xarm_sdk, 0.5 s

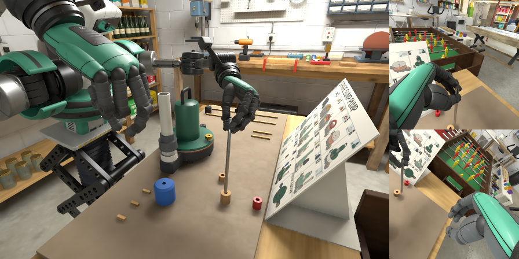R 540 -354 1125, 0 0 -100, 100 8 0, 16, tips 15 32 124, 24 63 125, 6 62 125, -10 40 66, -22 39 59. L 640 -145 1050, -7 -72 -69, -95 26 -18, 0, tips 14 -39 124, 24 -56 125, 6 -54 126, -10 -43 56, -22 -42 51. Base. Camera 757 -577 1254, -38 81 -43, 91 42 -3
right.set_servo_cartesian([540.0, -354.2, 1125.0, 179.8, 0.0, 94.4])
right.set_gripper_position(139)
right.move_thumb(14.9, 31.7, 124.4)
right.move_index(23.6, 62.8, 125.2)
right.move_middle(6.0, 62.0, 125.2)
right.move_ring(-9.8, 40.2, 65.6)
right.move_little(-21.6, 39.4, 59.4)
left.set_servo_cartesian([640.0, -144.5, 1050.0, -165.3, -44.7, -115.9])
left.set_gripper_position(3)
left.move_thumb(14.4, -39.4, 124.5)
left.move_index(23.6, -55.9, 125.4)
left.move_middle(6.0, -53.5, 126.1)
left.move_ring(-9.8, -42.8, 55.6)
left.move_little(-21.8, -41.8, 51.1)
base.move(0.0, 0.0, 0.0)

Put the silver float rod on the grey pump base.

right.set_servo_cartesian([539.8, -354.1, 1125.1, 179.8, 0.0, 94.4])
right.set_gripper_position(141)
right.move_thumb(14.8, 31.8, 124.4)
right.move_index(23.4, 62.9, 125.5)
right.move_middle(6.1, 62.0, 125.3)
right.move_ring(-9.8, 40.3, 65.7)
right.move_little(-21.1, 39.6, 58.5)
left.set_servo_cartesian([609.1, -79.1, 1090.8, -165.6, -43.9, -121.6])
left.set_gripper_position(0)
left.move_thumb(16.2, -54.3, 119.2)
left.move_index(22.7, -48.7, 123.2)
left.move_middle(5.9, -45.9, 122.5)
left.move_ring(-9.9, -43.0, 55.2)
left.move_little(-21.4, -41.9, 51.3)
